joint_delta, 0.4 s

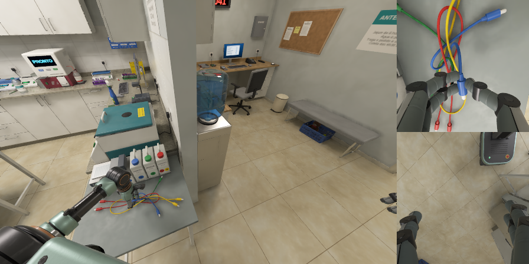R joints 15 93 108 -82 104 109, 394 -488 1302, 0 0 -100, 0 100 0, 126, tips 0 -75 146, 12 74 147, -12 74 147. L joints -16 45 103 42 -84 36, 342 439 910, -1 2 -100, -89 -46 0, 6, tips 0 11 143, 12 -12 144, -12 -12 146. Torso joints 883. Base. Head 15 40. Camera 134 22 1655, 74 20 -64, 26 -97 0

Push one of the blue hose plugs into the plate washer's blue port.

R498502500501498500500 L545527415535534032494t500467477i500525487m500530484 B500500500
